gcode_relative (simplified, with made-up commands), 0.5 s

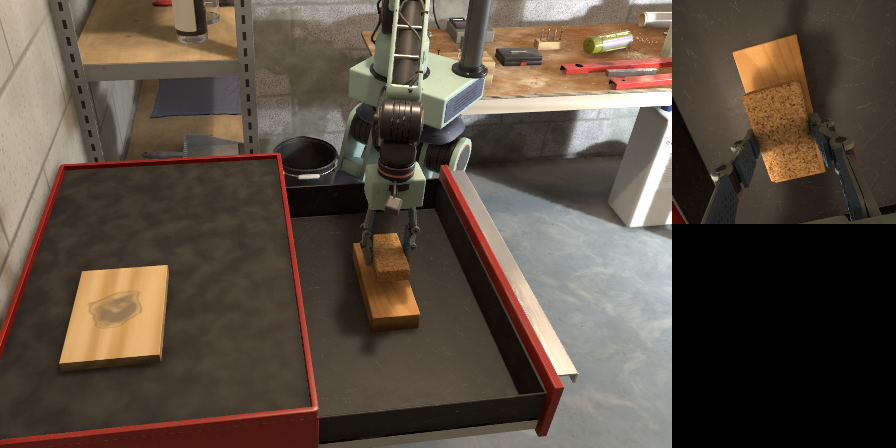R 509 286 101, 0 -1 -100, 72 -70 0, 61. Camera 1336 756 882, -65 -46 -60, -60 80 3

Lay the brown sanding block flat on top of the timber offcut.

G91 G1 X0.0 Y-0.4 Z-23.4 A0.0 B0.0 C0.0 S53.8
